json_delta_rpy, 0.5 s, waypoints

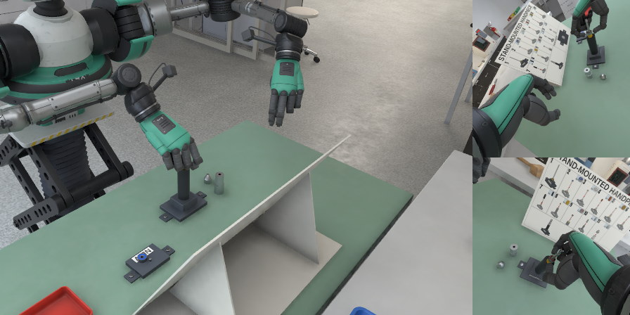R 503 11 119, 3 21 -98, 100 0 3, 11, tips 17 28 106, 18 66 107, 6 43 75, -9 40 66, -21 39 60. L 564 264 173, 1 -1 -100, -58 81 -1, 30, tips 15 -24 124, 24 -69 125, 7 -69 126, -10 -40 66, -21 -39 59. Base. Camera 1066 -528 656, -51 66 -55, 76 64 6

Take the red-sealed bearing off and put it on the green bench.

{"right": {"position": {"x": 0.3, "y": -0.2, "z": 0.5}, "rotation": {"roll": 0.0, "pitch": 0.0, "yaw": 0.7}, "grip": 0.05, "thumb": {"thumb_x": 0.0, "thumb_y": 5.0, "thumb_z": 0.0}, "index": {"index_x": 0.0, "index_y": -4.2, "index_z": 0.0}, "middle": {"middle_x": 0.0, "middle_y": 0.0, "middle_z": 0.3}, "ring": {"ring_x": 0.0, "ring_y": -0.1, "ring_z": -0.1}, "little": {"little_x": 0.2, "little_y": 0.0, "little_z": 0.1}}, "left": {"position": {"x": -0.1, "y": 0.1, "z": 0.0}, "thumb": {"thumb_x": 0.2, "thumb_y": -0.1, "thumb_z": 0.0}, "middle": {"middle_x": 0.0, "middle_y": 0.3, "middle_z": -0.1}, "ring": {"ring_x": -0.1, "ring_y": -0.2, "ring_z": -0.5}, "little": {"little_x": 0.4, "little_y": 0.0, "little_z": 0.1}}, "base": {"forward": 0.0, "left": -0.1, "turn_left": 0.0}}
